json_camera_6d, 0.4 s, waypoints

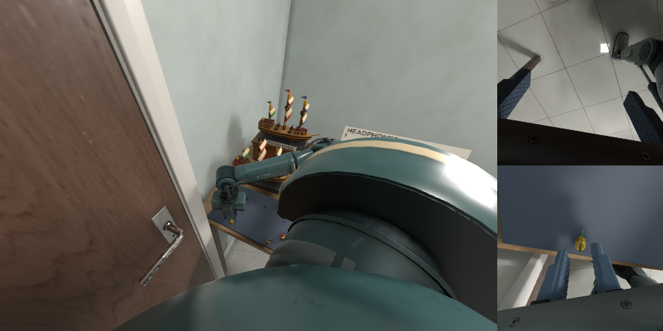R -68 194 634, 0 75 66, 100 5 -5, 26. L -315 657 79, 0 76 65, 66 -48 57, 110. Base. Head -49 41. Camera 622, 0 -75 -66
{"right": {"position": [-0.068, 0.194, 0.634], "rotation": [0.065, -0.662, 0.747, 0.998, 0.047, -0.046], "gripper": 0.026}, "left": {"position": [-0.315, 0.657, 0.079], "rotation": [-0.749, -0.430, 0.504, 0.663, -0.484, 0.571], "gripper": 0.110}, "base": [0.000, 0.000, 0.000], "head": [-0.854, 0.722]}

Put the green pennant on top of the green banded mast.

{"right": {"position": [-0.068, 0.219, 0.656], "rotation": [0.066, -0.661, 0.747, 0.998, 0.046, -0.047], "gripper": 0.026}, "left": {"position": [-0.315, 0.657, 0.079], "rotation": [-0.749, -0.430, 0.505, 0.663, -0.484, 0.572], "gripper": 0.110}, "base": [0.000, 0.000, 0.000], "head": [-0.854, 0.722]}
